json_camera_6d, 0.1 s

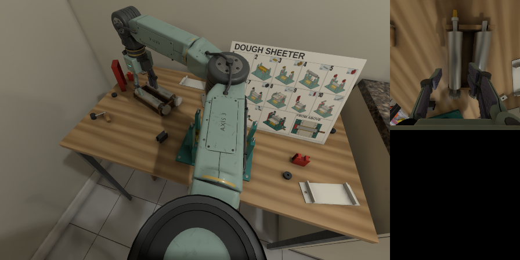R -201 -177 704, 1 62 79, 64 -61 47, 57. Base. Head 2 52. Camera 1340, 0 -62 -79
{"arm": {"position": [-0.201, -0.177, 0.704], "rotation": [-0.766, -0.502, 0.400, 0.642, -0.608, 0.467], "gripper": 0.057}, "base": [0.000, 0.000, 0.000], "head": [0.027, 0.907]}

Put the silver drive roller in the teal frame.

{"arm": {"position": [-0.201, -0.175, 0.707], "rotation": [-0.766, -0.502, 0.400, 0.642, -0.608, 0.467], "gripper": 0.057}, "base": [0.000, 0.000, 0.000], "head": [0.027, 0.907]}
